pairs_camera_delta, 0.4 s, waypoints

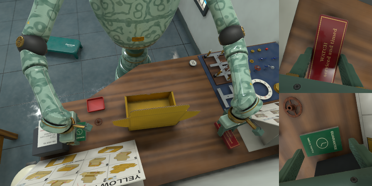R -275 171 695, -4 41 91, 12 91 -41, 88. L 388 170 707, 9 65 76, -95 29 -14, 51. Base. Camera 757, 2 -44 -90

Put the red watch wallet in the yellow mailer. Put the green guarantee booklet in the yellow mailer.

R: rotation rx=-0.1 ry=+0.3 rz=+0.1 grip=+22 | L: position x=+0 y=-1 z=-1 rotation rx=-0.2 ry=+0.1 rz=+0.0 grip=-10 | base forward=+0 left=+0 turn_left=+0.0
